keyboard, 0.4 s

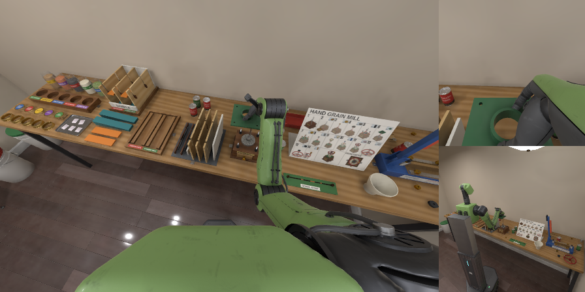R 132 495 487, -40 88 25, 52 0 85, 34, tips 14 13 124, 14 80 125, 6 45 63, -10 43 56. Base. Head 0 58. Camera 803, 0 85 53, 100 0 0

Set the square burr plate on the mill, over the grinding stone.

> a1 x15 B 0 0 -3.6
